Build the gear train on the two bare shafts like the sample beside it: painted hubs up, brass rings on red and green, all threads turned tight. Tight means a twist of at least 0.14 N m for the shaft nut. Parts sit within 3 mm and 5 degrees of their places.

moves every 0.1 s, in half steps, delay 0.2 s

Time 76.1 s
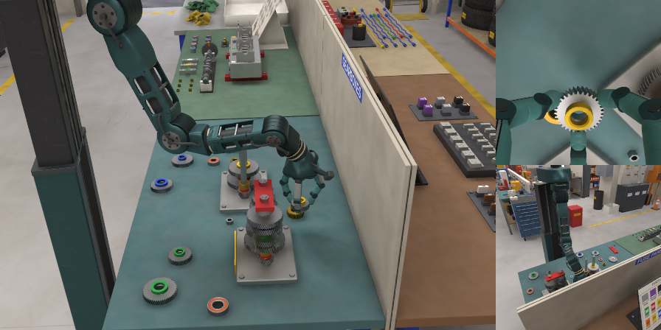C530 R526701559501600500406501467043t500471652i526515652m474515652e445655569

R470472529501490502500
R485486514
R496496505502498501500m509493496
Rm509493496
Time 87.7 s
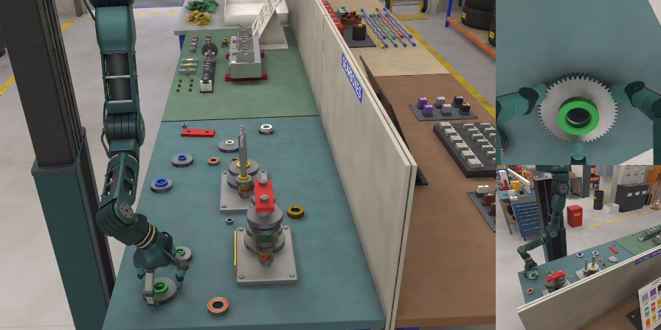C530 R438721493500600500408499462073t500455652i539522652m461523652e419640549

R524450530500496500500
R538440555500490500500
R549440573500488500500
R554442583500488500500
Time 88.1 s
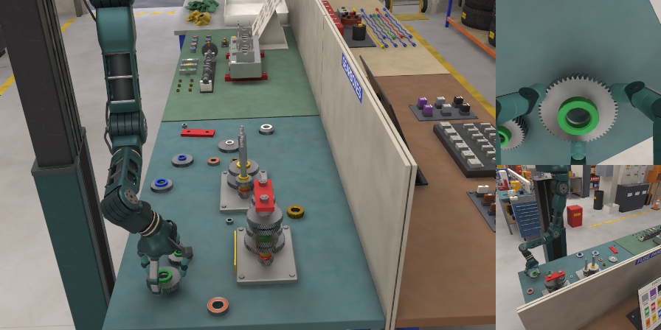C530 R444711500500600500409500459073t500455652i539522652m461523652e420643558

R555440586500486500500
R554438583500486500500
R551436580501488498500
R550436582501488498500
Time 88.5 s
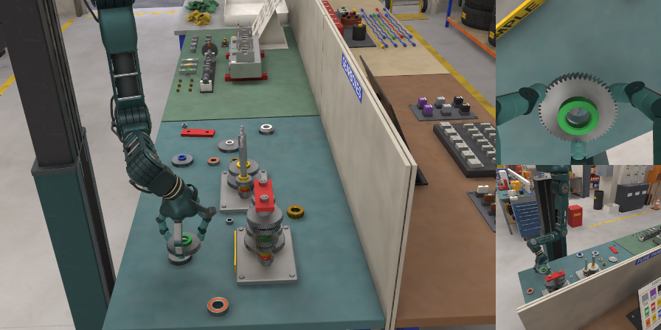C530 R457697521499600499414499449073t500455652i539522652m461523652e419645572

R550438584500486500500
R549438586500486500500
R547438587502486499500
R547438587502486499500
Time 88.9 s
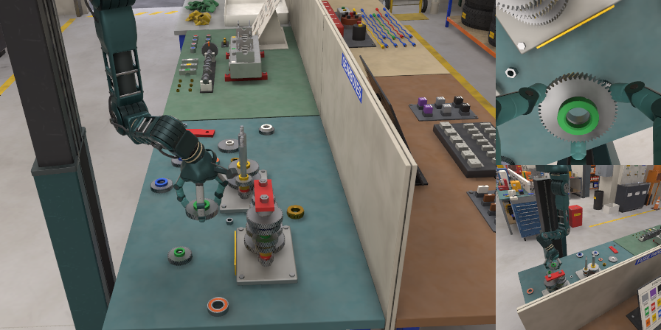C530 R468684540499600499420498440073t500455652i539522652m461523652e415645579

R547438587501488498500
R547438587501488498500
R548438590502486499500
R547442592502486499500
